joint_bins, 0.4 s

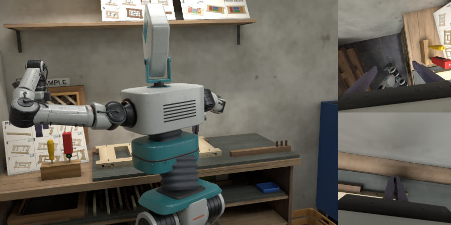R joints 61 58 -51 45 -112 76 8, 544 -630 39, 20 -10 -97, -43 -90 0, 7. L joints 150 81 -119 110 -70 115 -87, 330 419 306, 0 0 -100, 88 -47 0, 128. Torso joints 333. Base. Camera -1072 835 620, 78 -60 -19, -62 -79 -4

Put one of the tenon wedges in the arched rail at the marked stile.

120 137 129 146 132 128 137 0 128 128 128 128 128 128 128 255 128 128 128 128
